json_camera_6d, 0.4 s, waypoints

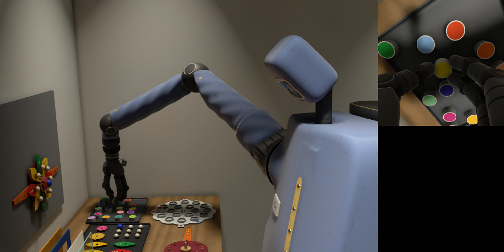R -333 321 1928, 4 98 19, 79 9 -60, 20, tips 0 -22 177, 15 21 178, -15 21 179. Base. Camera 707, -4 -98 -18
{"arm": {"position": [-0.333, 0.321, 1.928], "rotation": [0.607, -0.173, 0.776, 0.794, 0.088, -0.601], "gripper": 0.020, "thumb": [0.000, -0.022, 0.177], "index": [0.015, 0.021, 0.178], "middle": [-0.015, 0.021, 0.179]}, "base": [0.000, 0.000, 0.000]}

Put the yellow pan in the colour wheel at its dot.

{"arm": {"position": [-0.191, 0.295, 1.926], "rotation": [0.548, -0.177, 0.817, 0.836, 0.075, -0.544], "gripper": 0.005, "thumb": [0.000, -0.014, 0.174], "index": [0.015, 0.016, 0.176], "middle": [-0.015, 0.014, 0.176]}, "base": [0.000, 0.000, 0.000]}
